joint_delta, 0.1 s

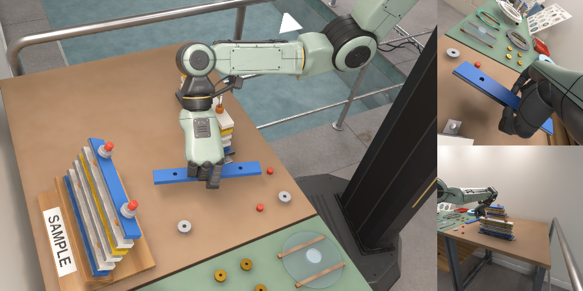R joints -2 19 75 37 -91 -85, 578 140 54, 1 0 -100, 2 100 0, 16, tips 22 31 129, 23 81 130, 8 53 76, -14 51 68. Torso joints 772. Base. Camera 733 692 812, -20 -63 -75, -98 20 9

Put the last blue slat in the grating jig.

R534471618491478626485t501504498i501495498m500500500r500500500 B500500500
